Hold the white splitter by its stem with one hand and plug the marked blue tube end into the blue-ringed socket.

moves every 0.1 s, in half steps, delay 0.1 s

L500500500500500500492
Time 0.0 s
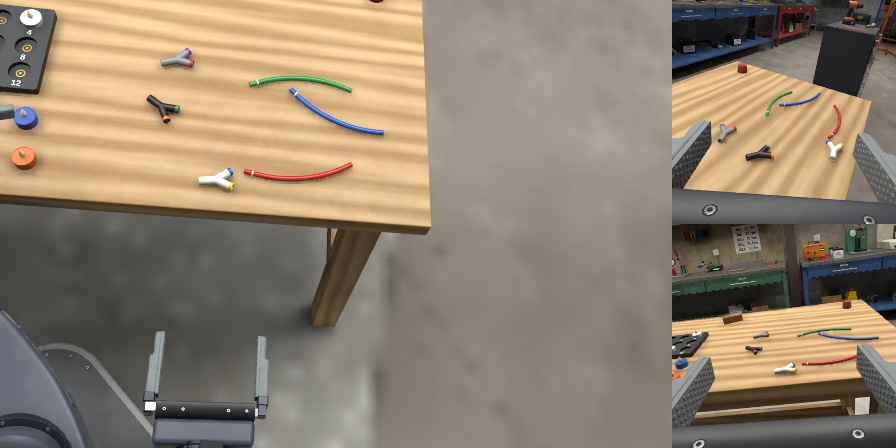C565 R489706303501507600600505499110e453633234 L410711395591516539540495408110e345631339

L515504503
R499498498 L542510510500502500483
L569516516500504503500
L589520521501504504477
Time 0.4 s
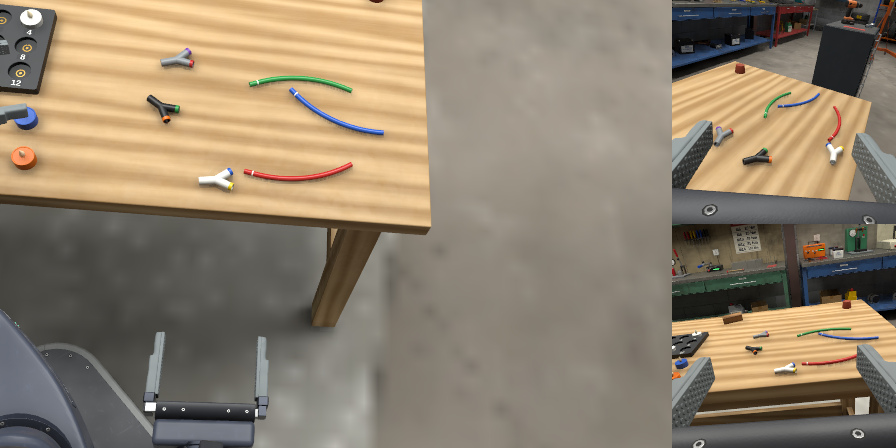C565 R489706303501507600600505499110e453633234 L416712397591517538539495408100e345632343

L600524522501504504500
L604526521499504506491
L606526523499506506500
L606528523499506506492
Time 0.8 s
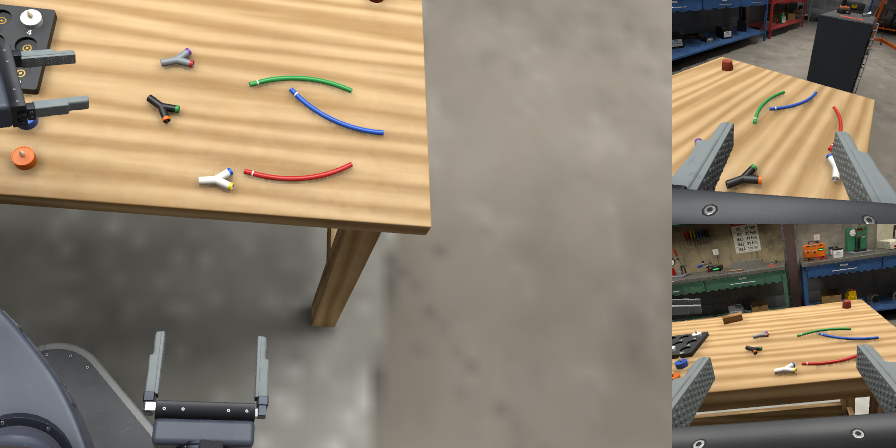C565 R489706303501507600600505499110e452633234 L437717402592520535536497407076e348637361

L604528521499506506500
L607528522501508507492
L606528523501508507500
L606530523499510508491
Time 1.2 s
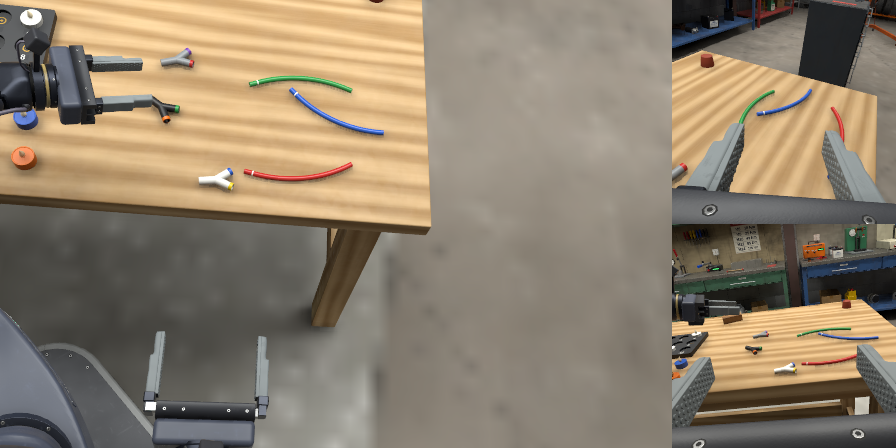C565 R489706303501507600600505499110e452633234 L459724407592524529531498405060e360644377

L607530522500510510500
L603530523500510510492
L604532521499512511500
L603532523499512511491e557560542
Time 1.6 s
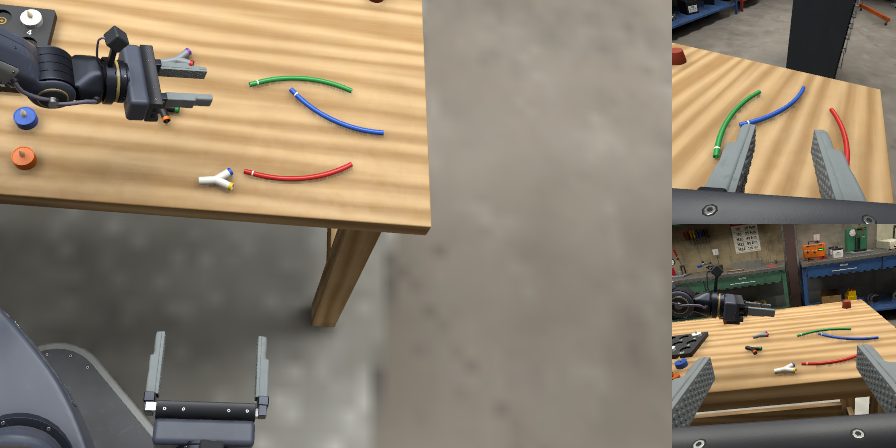C565 R489706303501507600600505499110e452633234 L482731412593531522524499403043e375653387

L604532521500514513500
L605536519500516513500
L587534515500514513500
L562528514500510510500
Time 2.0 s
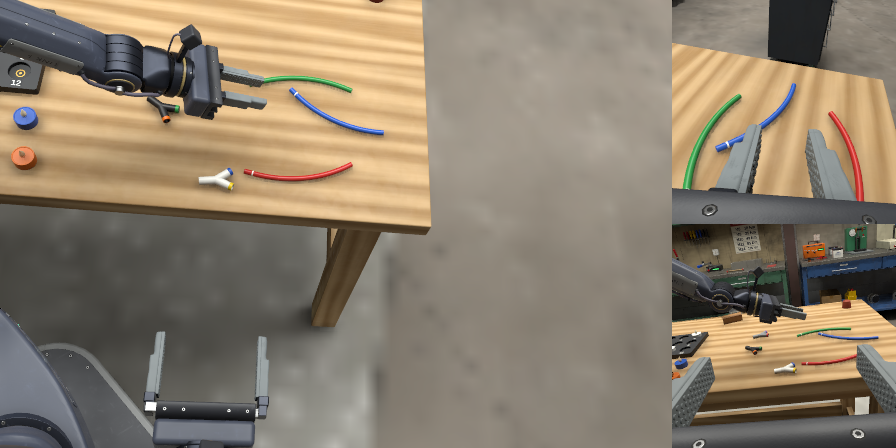C565 R489706303501507600600505499110e452633234 L504738415591539511512500401034e386668396

L542516517501506507500
L533510519501504504500
L537512514501506504500
L556524512500510510500
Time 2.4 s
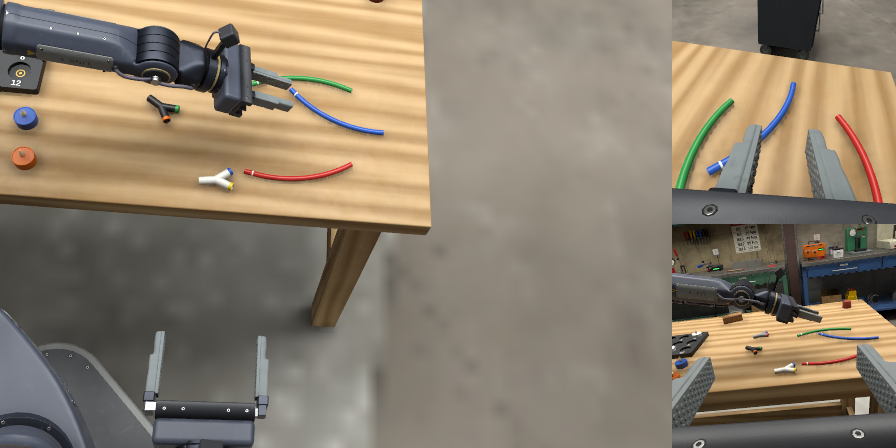C565 R489706303501507600600505499110e452633234 L514742418589544507507501400034e385695408

L575538514498516514500
L574548510498516514500
L559548504500514513500
L534530501502508506500
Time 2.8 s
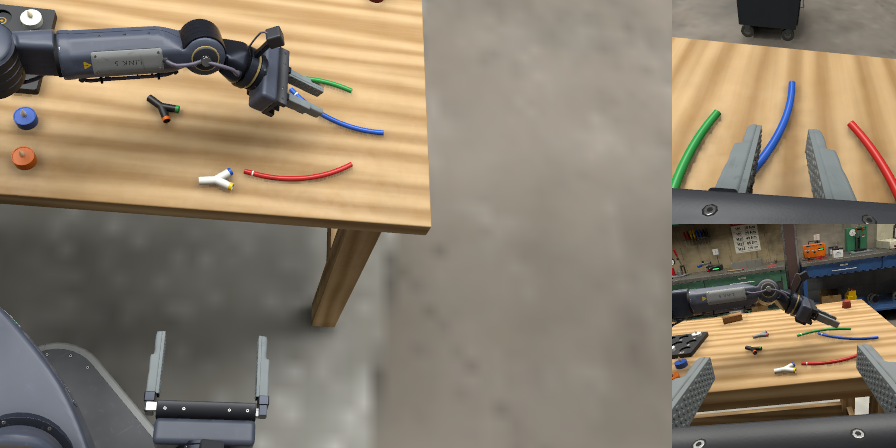C565 R489706303501507600600505499110e452633234 L528751421585553497497499400034e400715405

L514514499501504502500
hold
hold
hold
hold
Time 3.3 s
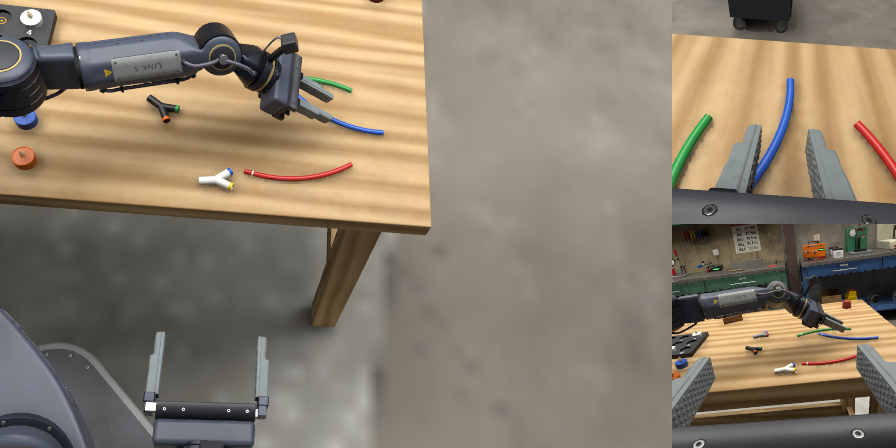C565 R489706303501507600600505499110e452633234 L531754421584554495494500400034e407719401

L497496500
L497494500
hold
hold
L514508499500500500497
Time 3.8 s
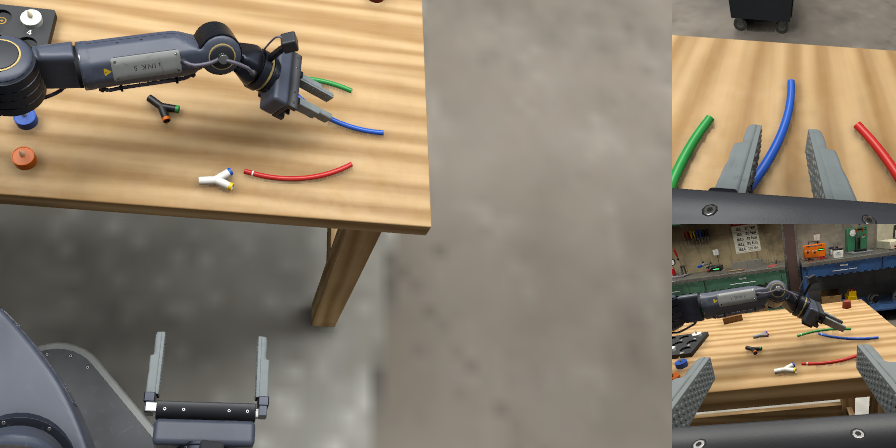C565 R489706303501507600600505499110e452633234 L531753421584554495494500400034e407718401

L532518498
L542528495
L537532496
L524534498
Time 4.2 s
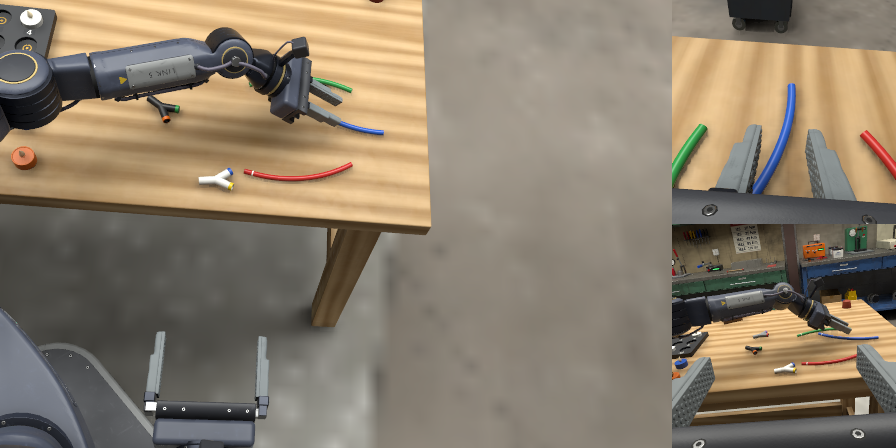C565 R489706303501507600600505499110e452633234 L537757421584554494494500400034e414721396

L512530498
L503520500
L499510498
L497502500
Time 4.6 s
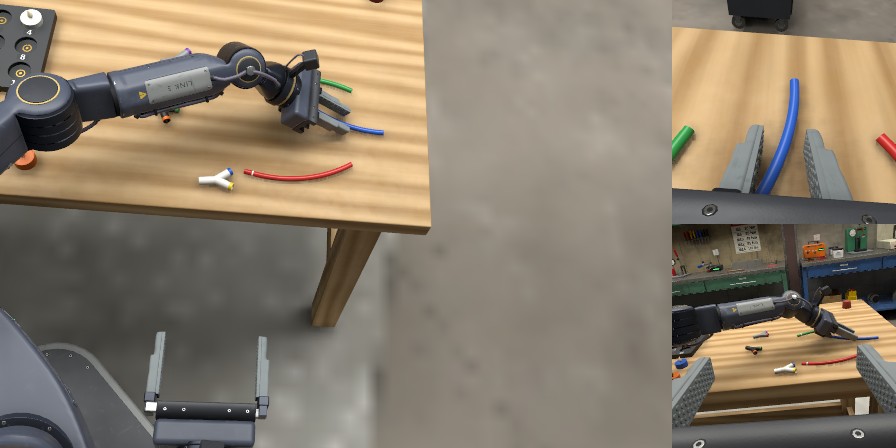C565 R489706303501507600600505499110e452633234 L541763421584554495494500400031e421725390

hold
L497498500500500500497
hold
hold
hold
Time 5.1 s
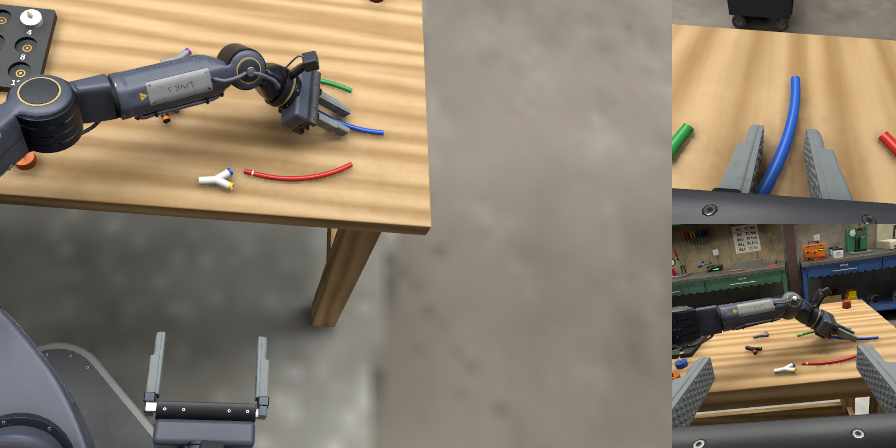C565 R489706303501507600600505499110e452633234 L541764421584554495494500400031e421725390

L499498498500500500497
hold
L499498498500500500497
hold
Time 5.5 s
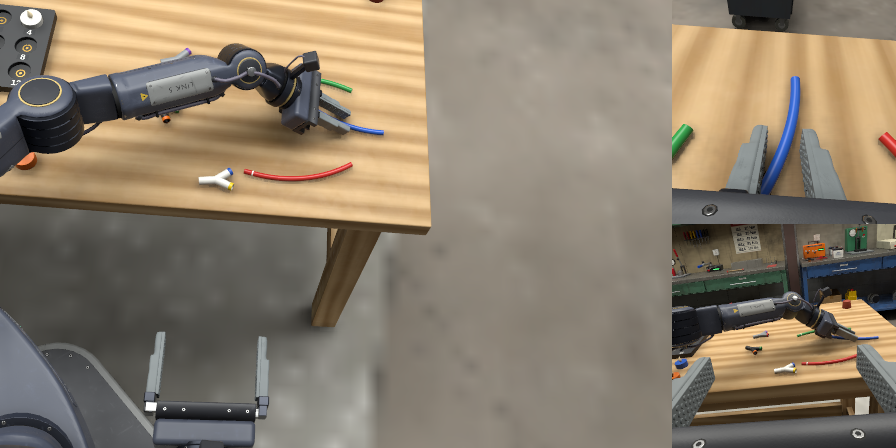C565 R489706303501507600600505499110e452633234 L541764421584555495494500400025e421725390

L496498498500500500497
hold
L497498500500500500497
L497498500
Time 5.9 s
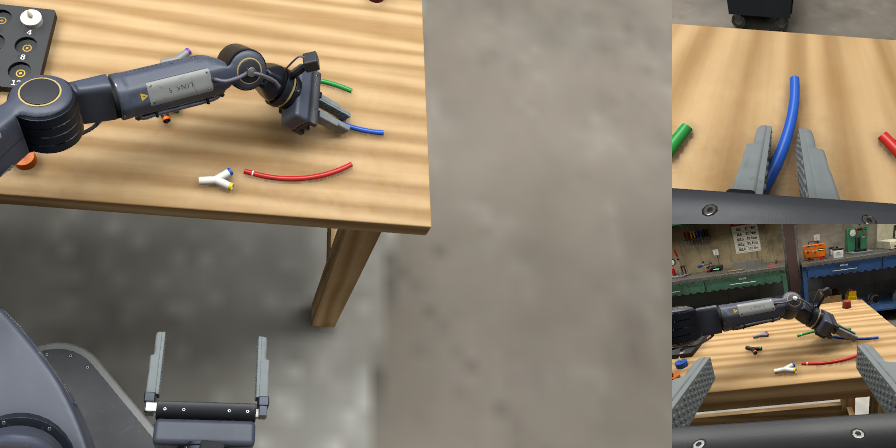C565 R489706303501507600600505499110e452633234 L541764421584555495494500400019e421725390

L497498500500500500497
hold
L497496500502500499497
hold
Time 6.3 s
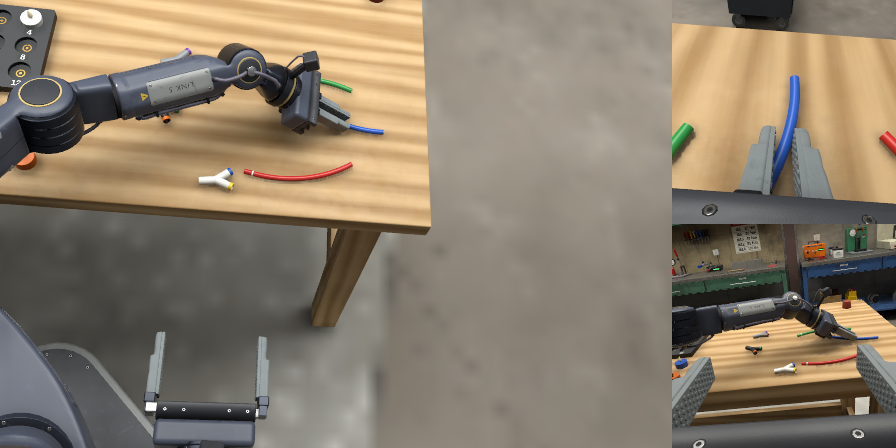C565 R489706303501507600600505499110e452633234 L541764421583555495494500400013e421725390

L496498498500500500497
hold
hold
L499498498
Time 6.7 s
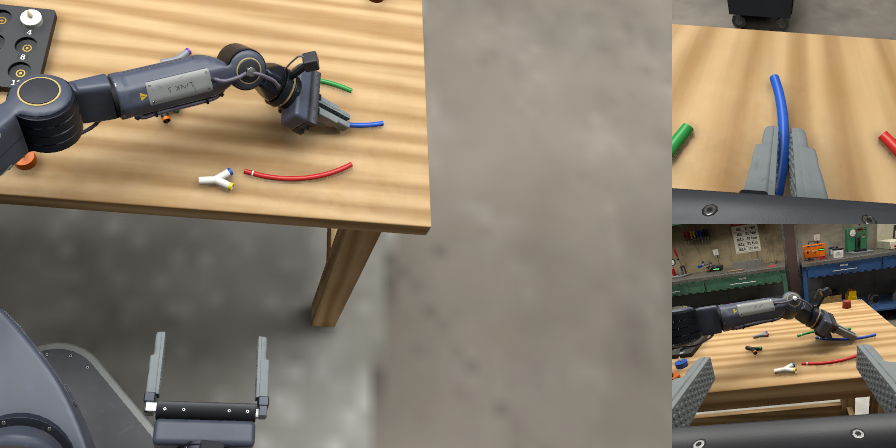C565 R489706303501507600600505499110e452633234 L541764421584555495494500400008e421725390

hold
hold
hold
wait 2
L485480494500502500500
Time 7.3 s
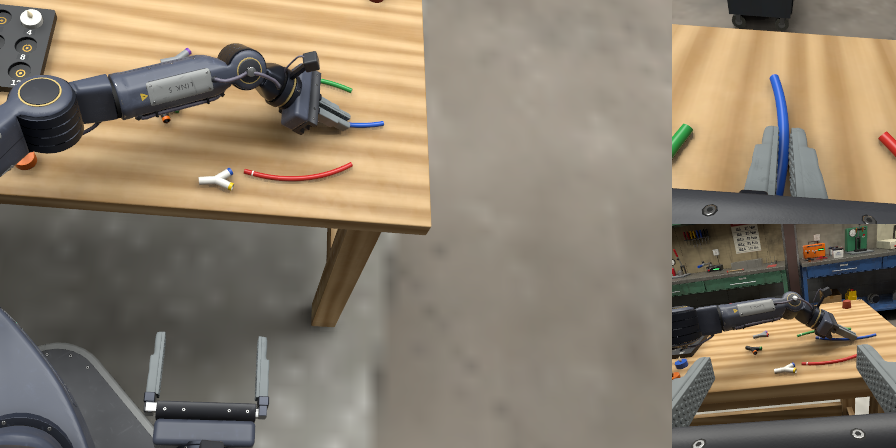C565 R489706303501507600600505499110e452633234 L541764421584555495494500400008e421725390

L470462485500506500500
L443458477500512500500
L422470463500520500500
L405486456499524498500
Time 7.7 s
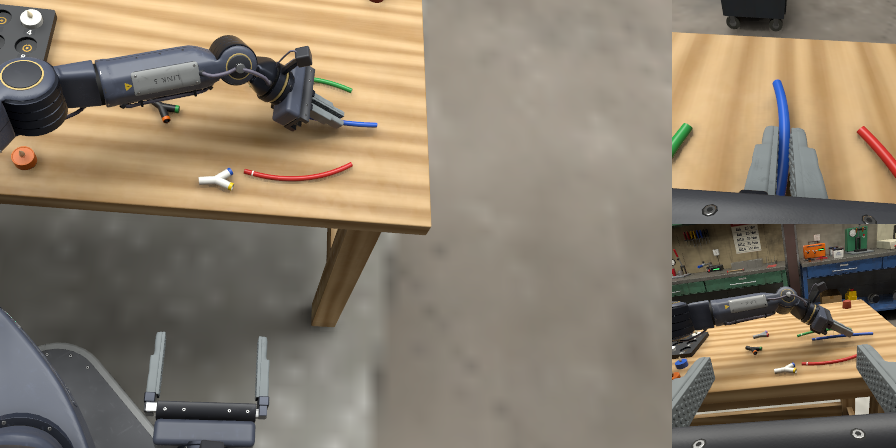C565 R489706303500507600600505499110e452633234 L535758418583555491490500401008e412722398

L400496449499528498500
L407508454500526500500
L419516460500524500500
L442526469498516501500e455522511
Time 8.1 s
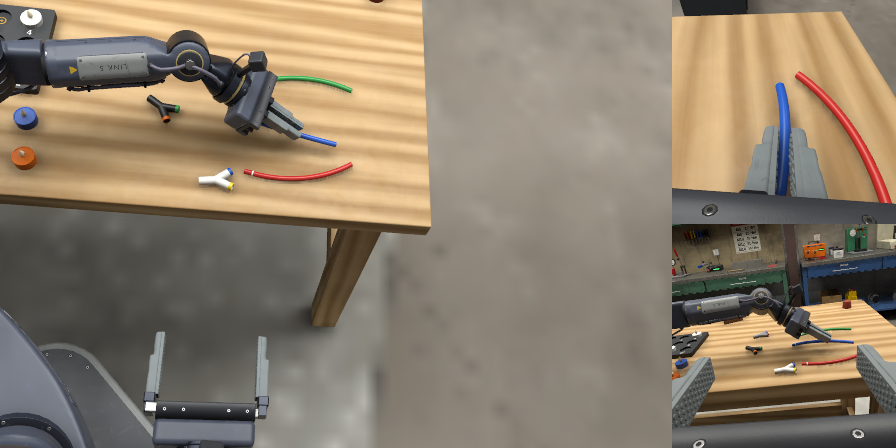C565 R489706303501507600600505499110e452633234 L516757409581555478473501404008e392724408

L465530482498510501500e473516504
L484524493
L495512497
hold
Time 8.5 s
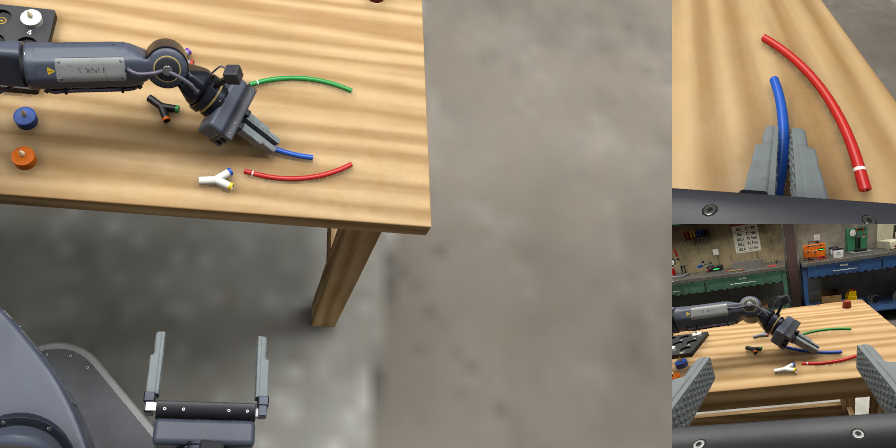C565 R489706303501507600600505499110e452633234 L508763405578555471465500406008e384727409

hold
hold
R502508524500498500491 L499498498500500500519
R504516553497496500482
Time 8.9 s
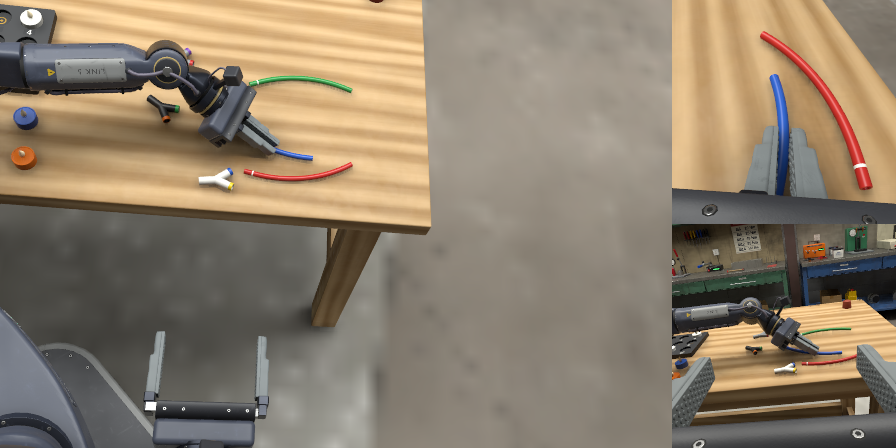C565 R489706303501507600600505499110e452633234 L508764405578555471465500406008e384727409

R507524576497496500500
R507526589494494499473 L497496500500500500521
R508530596494492499500 L495484497
R507530602493490498482 L491468495500498500509
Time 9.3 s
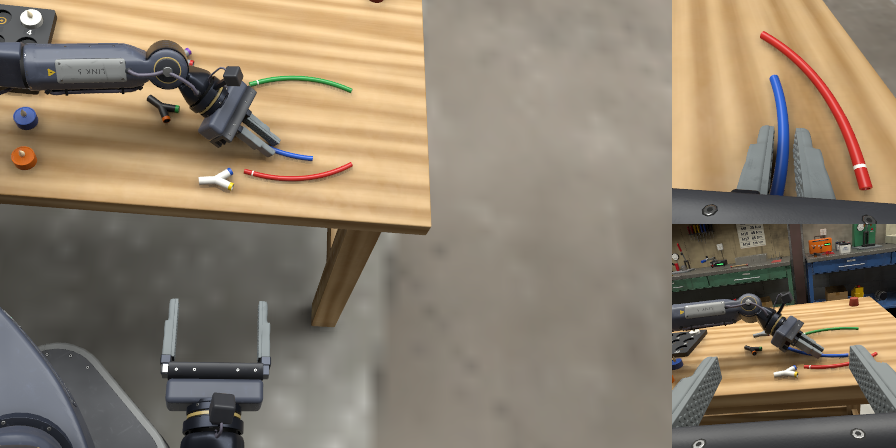C565 R490710317497509600600505503092e463636235 L508763405578555471465500406022e384727409

R506534603492490499500 L478458489500494500500
R506534600490490498491 L465456482500490500500
R505534602490488498500 L449458474501484502500
R506534600489486496491 L438462468501478504500
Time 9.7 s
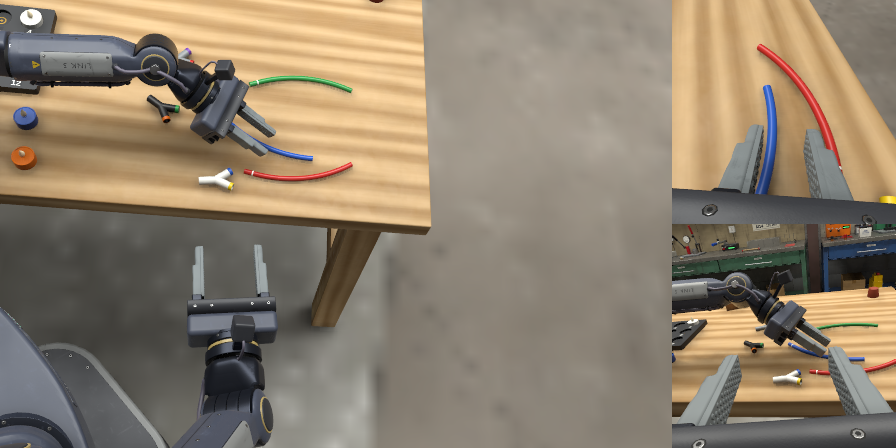C565 R492717339489515598599504510064e480643243 L504756402579555474469500405031e379720411

R506534600488484497500 L432472463501476504500
R506534597488484497491 L430480461499474506503
R506528577489486496500 L442490469499478506500
R504522556492490496500 L456492477500482503500e501384463
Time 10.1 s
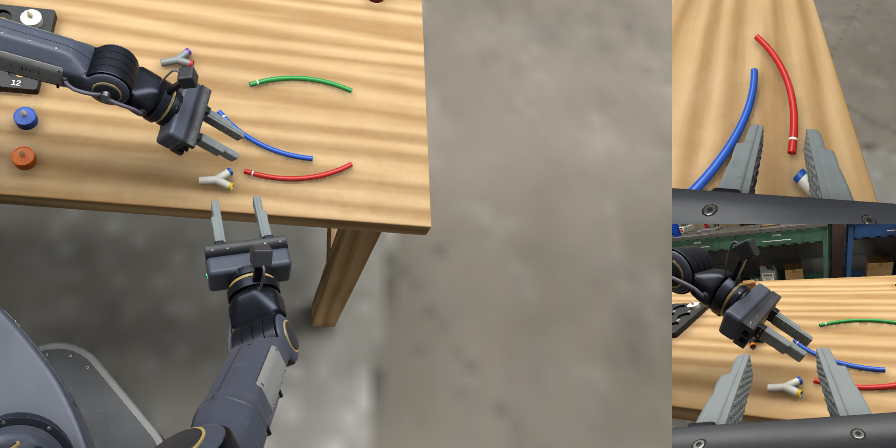C565 R493725360478523595598503522046e492651256 L490750396581558488486500401031e368694410

R502518544493492498500 L464496478498486504500e497430474
R501518543493492498491 L466498476498488504500e482484494
R502524557489488496500 L458504477498484504500
R501532578487480493491 L449508474501478504500
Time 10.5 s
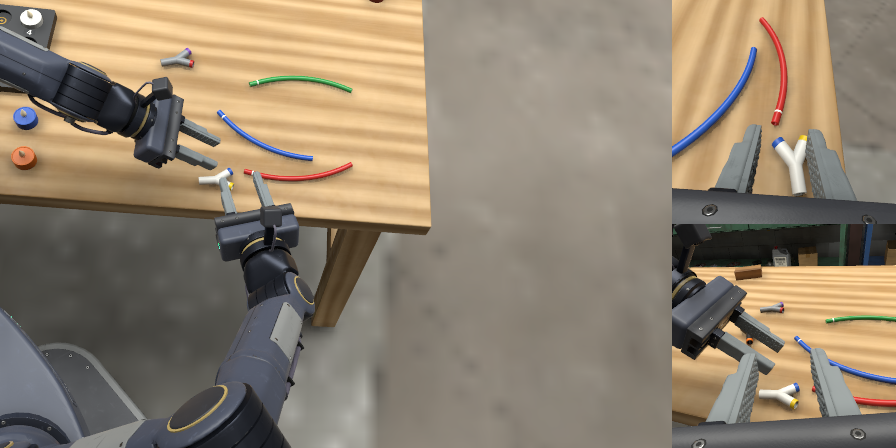C565 R494729371472528592596503529037e495655265 L482749391580560497497500400034e366678405

R501540594484476493500 L451512478501478504500
R501544594482474491500 L463518483501482502500
R500544590483472488500 L478516489500490500500
R499544588483470488500 L489508493500496500500
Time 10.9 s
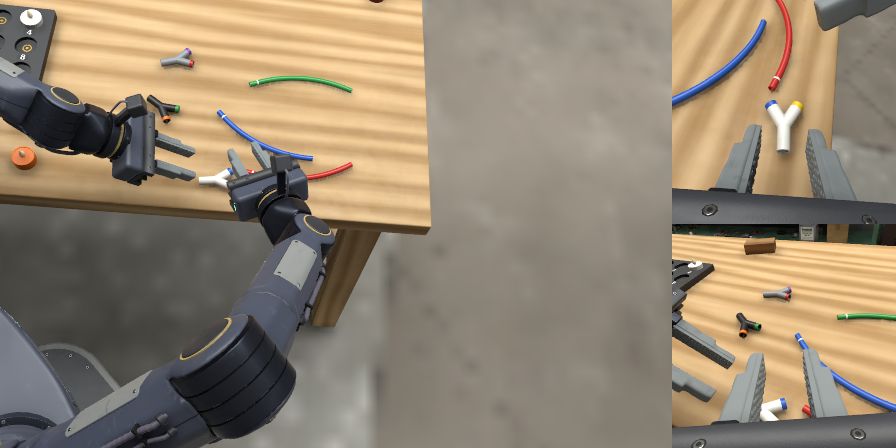C565 R494737389459540582590502544028e496663285 L473752387578562509511500401034e359689409

R497544577484472487500
R497546567484472487500
R494542551487476487500
R492540537491482489500
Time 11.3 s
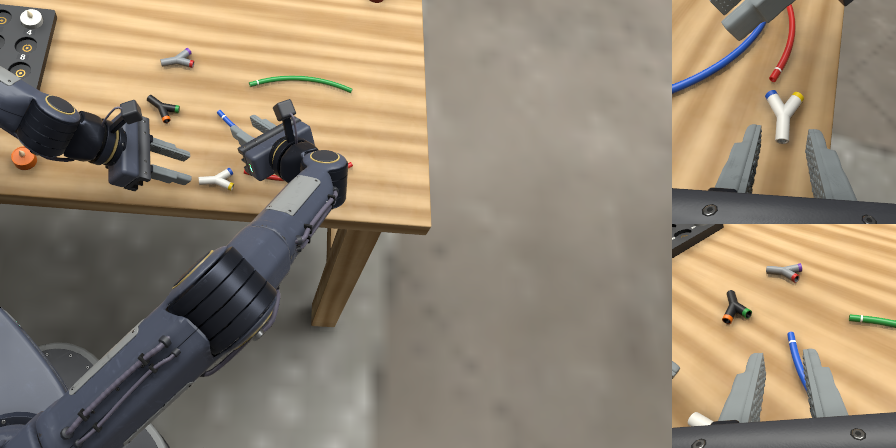C565 R494747406447553566578501562028e491678307 L472753386578562510513500401034e358692409

R493528523495490494500
hold
hold
R500496497502500499500
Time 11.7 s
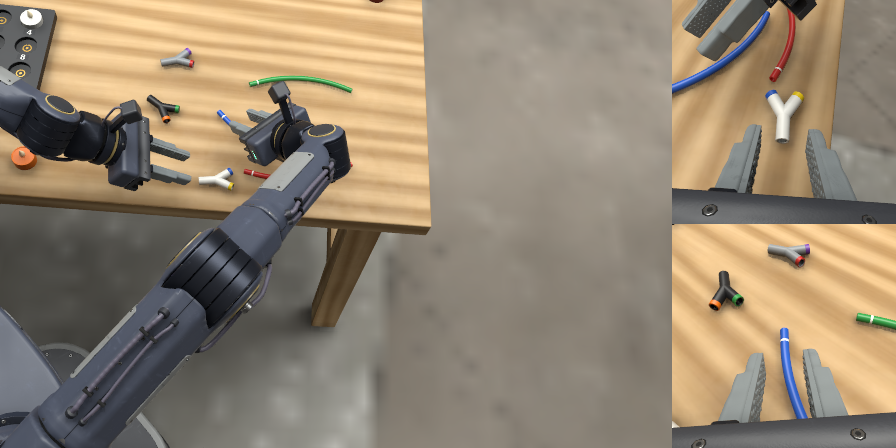C565 R493754412444559558572501569028e488688315 L472753386578562510513500401034e358691409

hold
R499498498
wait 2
R499496496 L501500494
hold
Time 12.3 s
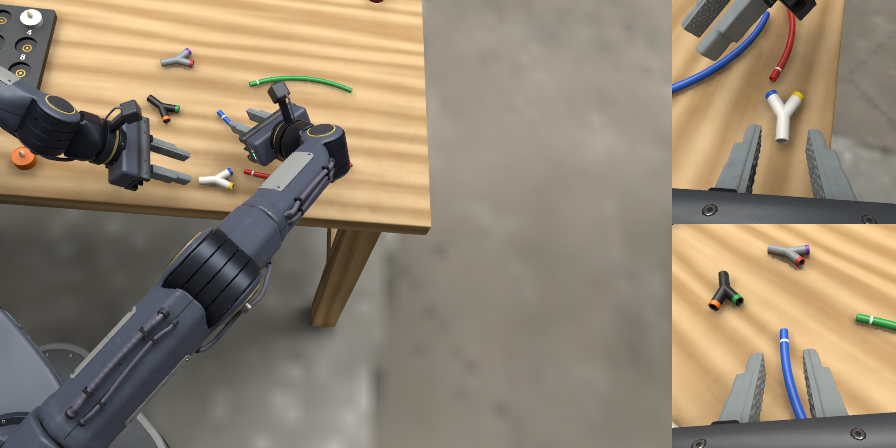C565 R493754412444559558572500569028e488688315 L472753386578562510513500401034e358691409

R499496496
hold
hold
R488508510500498500497 L516508500
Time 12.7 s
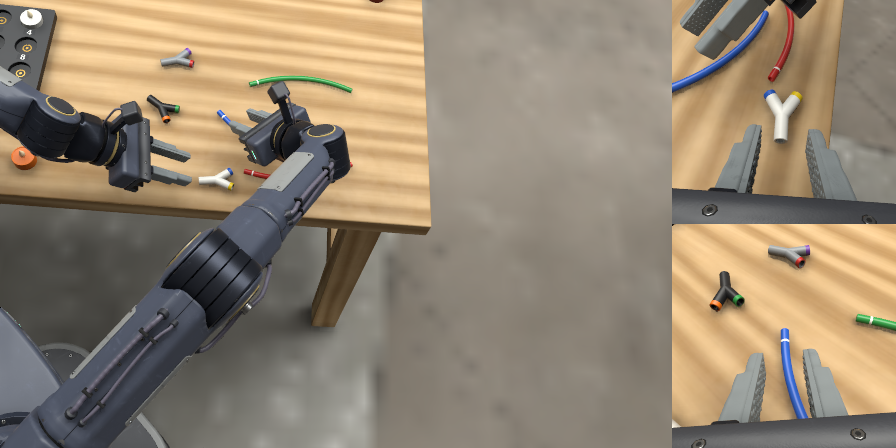C565 R493753412444559558572500569028e488688315 L472753386578562510513500401034e358692410

R475520523 L532520502500498500500
R470532527500496500500 L541532503
R473536524500496500500 L538536503500498500500
R481536515501496502500 L527534502
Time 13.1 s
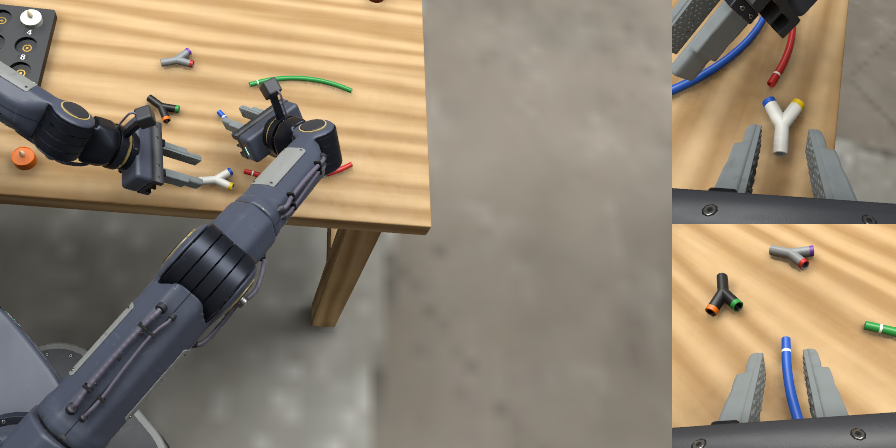C565 R489757416443559557571500570028e486692318 L477757387578562510513500401034e364697411

R489530506 L514528499
R497520500502498499500 L504518499
R499512498 L499510498
L499504498
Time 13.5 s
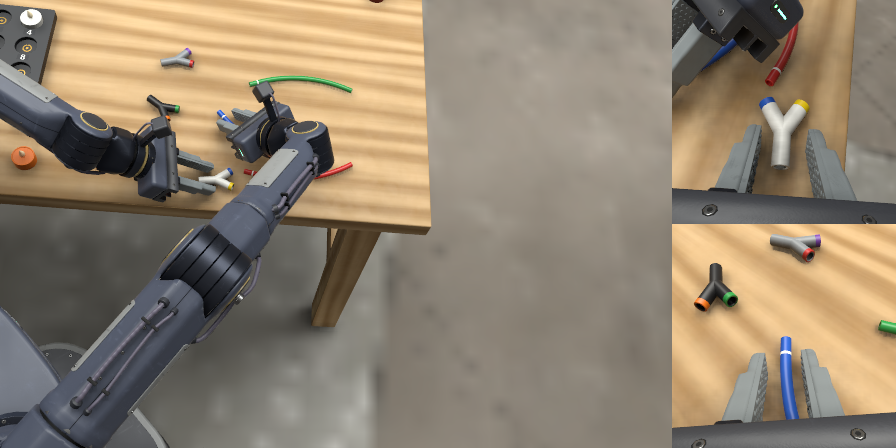C565 R486764418442559556569500572025e485699321 L481764387578562511514500401034e368703412

hold
hold
R500500497500500500474 L500500497500498500466
hold
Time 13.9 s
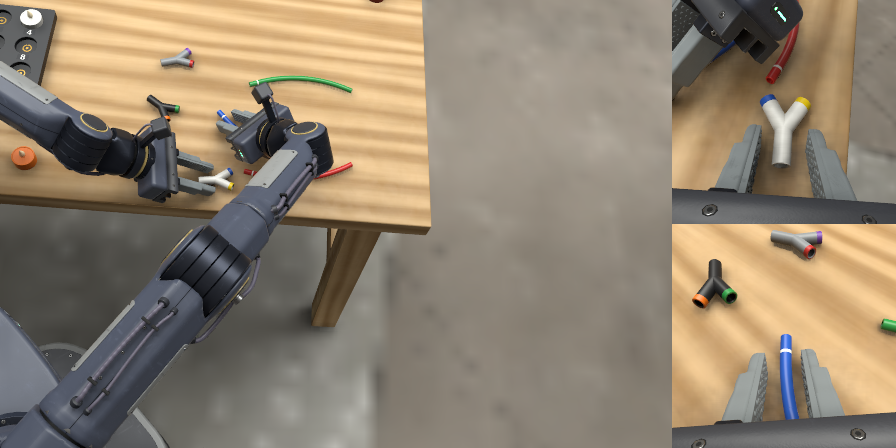C565 R486764418442559556569500572026e485700321 L481764387578562511514500401034e368704412

hold
hold
hold
hold
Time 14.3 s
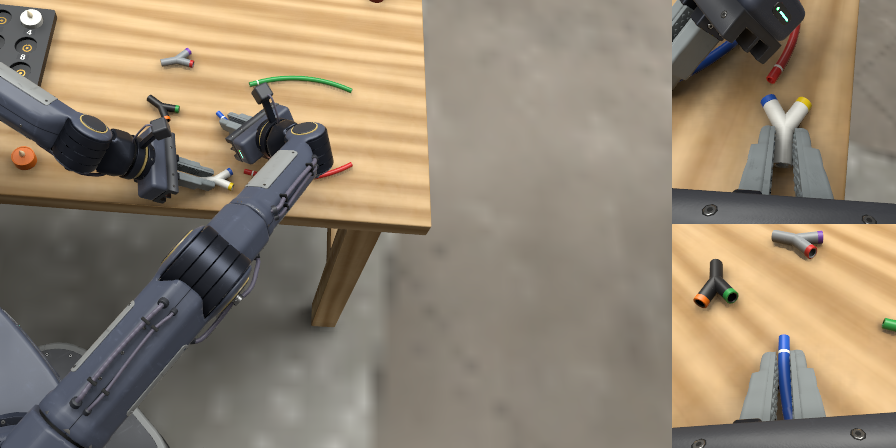C565 R486764418442559556569500572009e485700321 L481764387578562512515500401013e368704412

hold
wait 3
R499474496 L496478501503504500500
R499448493 L488458504504508502500
R495424484503490495500 L475444510508516501500
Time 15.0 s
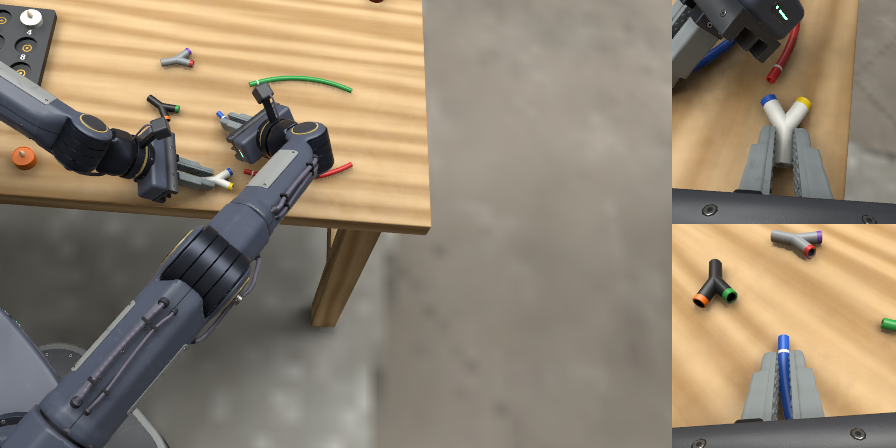C565 R486763418442559556569500572008e485699321 L481763387578562511514500401013e367703412

R490422475505480491500 L461448516513524500500
R486430470510470487500 L449456523517532502500
R485448468512466486500 L445466524517534502500
R484464467512464486500 L447470527518534501500
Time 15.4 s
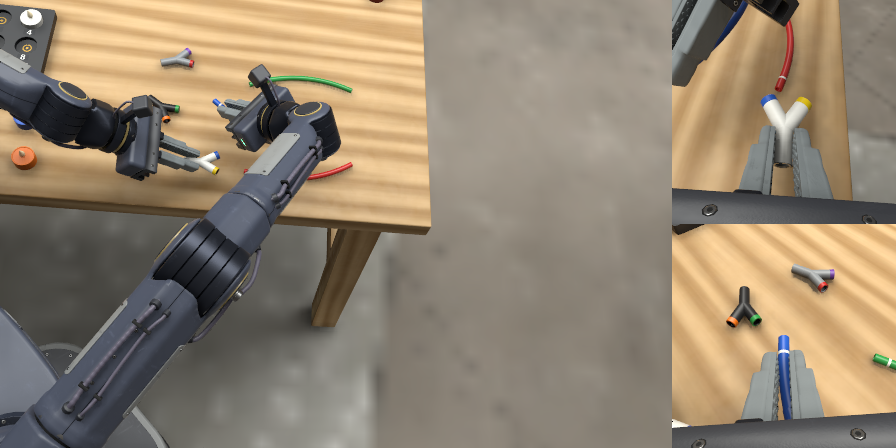C565 R485748414439560551560493580008e485689318 L473753391578562504498509400013e360681406

R484474467512466486500 L449474529519532498500
R482480468513466487500 L449476529519532498500
R478486469514466486500 L447484527517532499500
R472492471514464486500 L450488524517534499500
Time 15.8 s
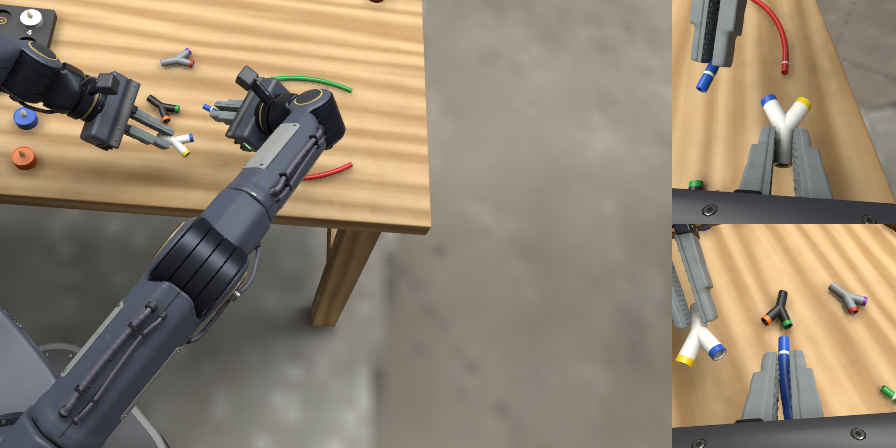C565 R482743408434563541537480591008e484685317 L462748397578562494475522406013e361656391

R470494473513466487500 L453490522516532497500
R468498477512468490500 L464492519516530497500
R465500479511472491500 L474494516513526497500
R464504488508478494500 L489496509510520497500
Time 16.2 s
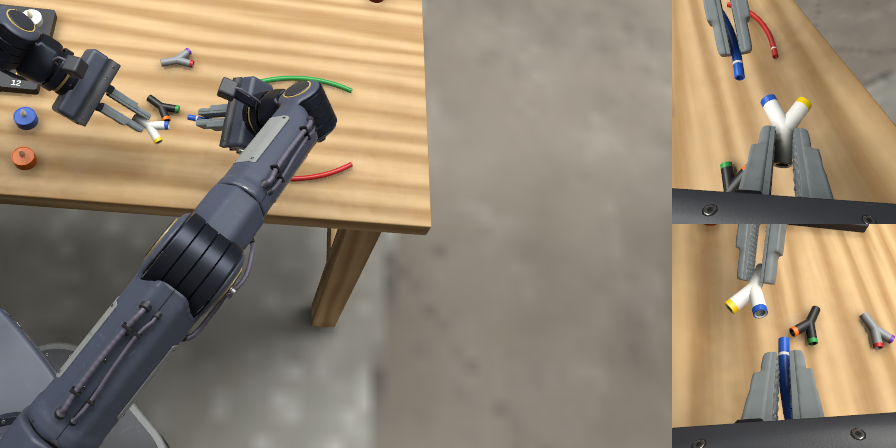C565 R476741403431565530511469594008e483682317 L453745402577562483455534417013e359652387

R468502492506486495500 L500496503506512498500
R479502496 L504498499504506499500
hold
hold
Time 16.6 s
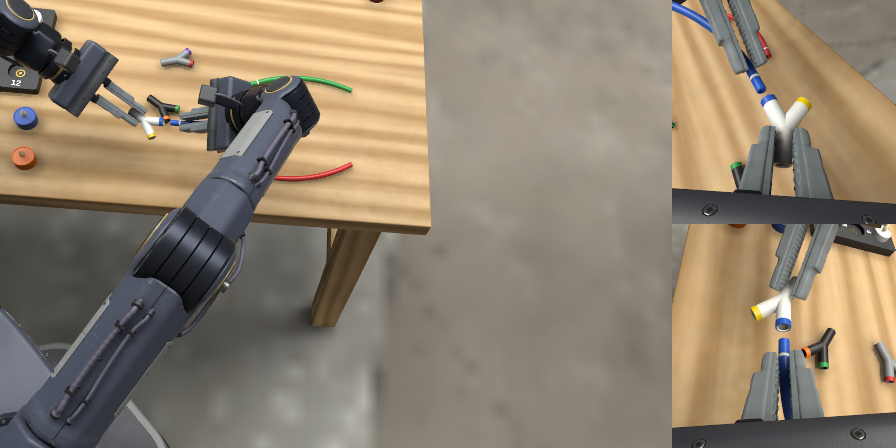C565 R470742401430567526500464593008e481679317 L452745404576562479447539424013e360653387

L500498497
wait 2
R496498495
R491500495
R489500496
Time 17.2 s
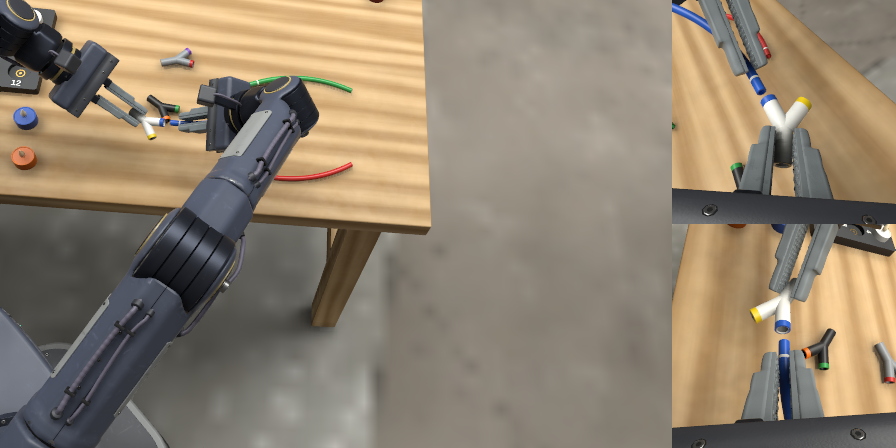C565 R469743401430567526500464593008e481679317 L452745404576562479447539425013e360653387

R488500497
R489500499
R489500499
hold
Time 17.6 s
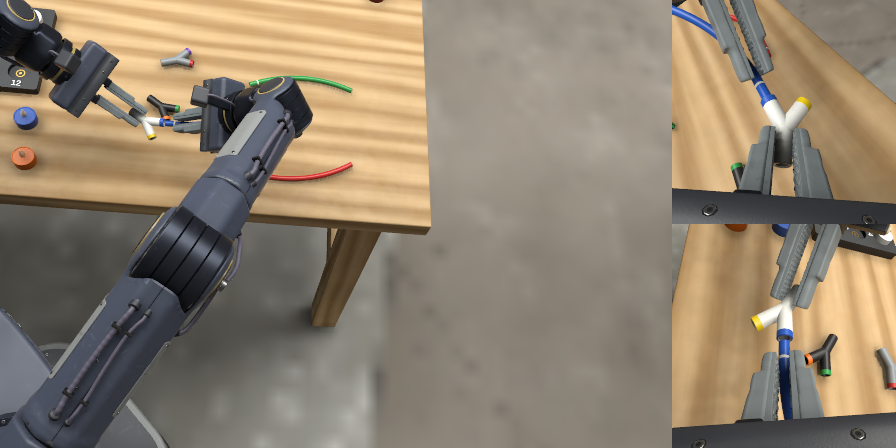C565 R467743401430567526500464593008e480678317 L452745404576562479447539425013e360653387

hold
hold
R490498498
R482500499
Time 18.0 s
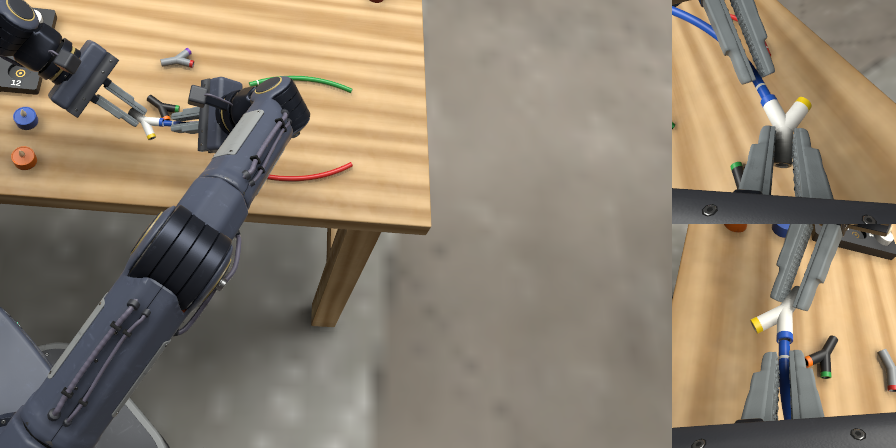C565 R466743401430567526500464593008e480678317 L452745404575562479447539425013e360653387

R474500500
R469500499
R466502499e488498510
R463502502
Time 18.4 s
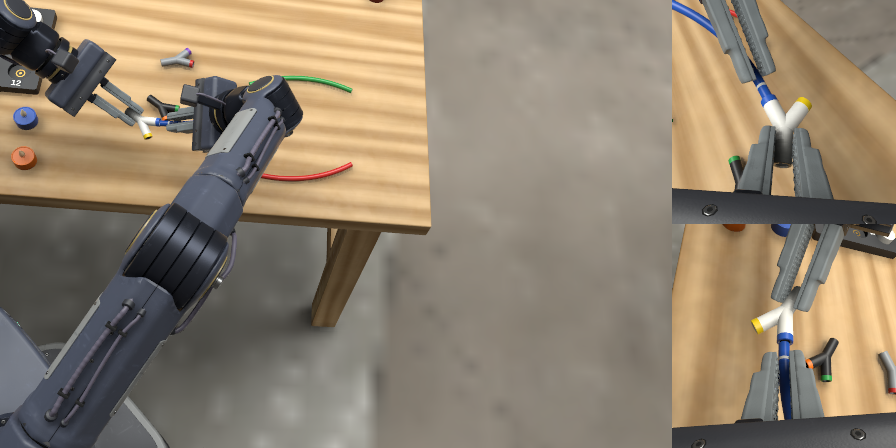C565 R464743401432568526500464593008e479676317 L450746405574564479446538425013e359653387

hold
R475502497 L513494494499500496500
hold
hold
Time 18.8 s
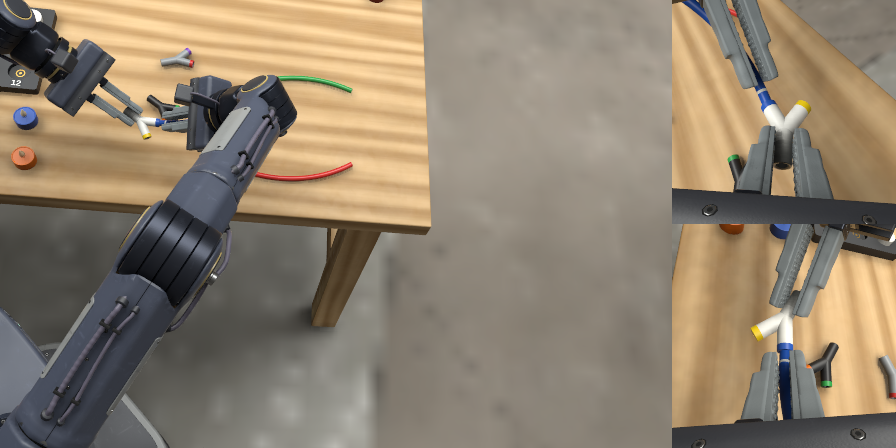C565 R463743402432568527501464593008e477675317 L450746404574564479446538425013e359652387

R490500498
R502498496
R511498494499496506500
R513498494
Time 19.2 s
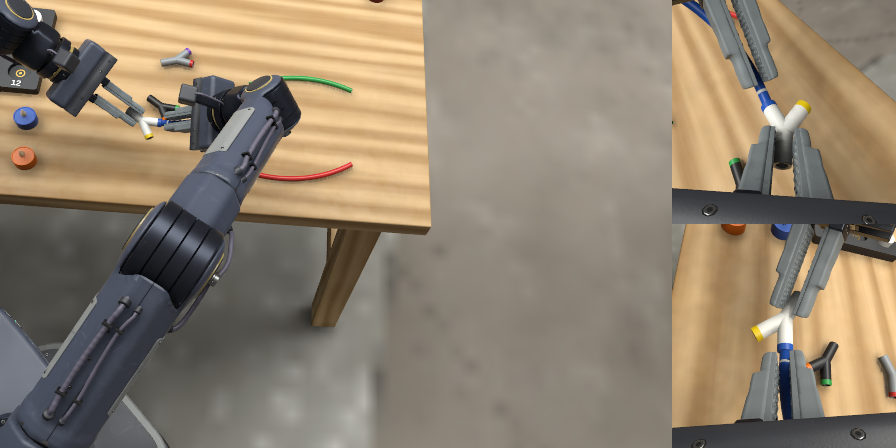C565 R464743401431567526500464593008e478676317 L451745404575563479446538425013e360653387

R512498496
hold
hold
hold
hold
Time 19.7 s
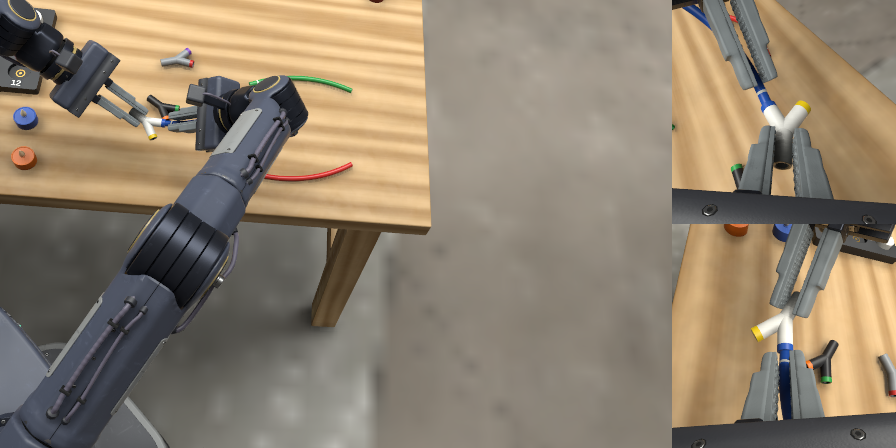C565 R465743401429566525500464593008e479678318 L452745404575562479447539425013e360653388

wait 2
R502498496501500502500 L499498498500502497500
R502498496501498504500 L500500497499502496500
R500500497499496508500 L500502497498504491500
R502500499500494513500 L499502498500504487500
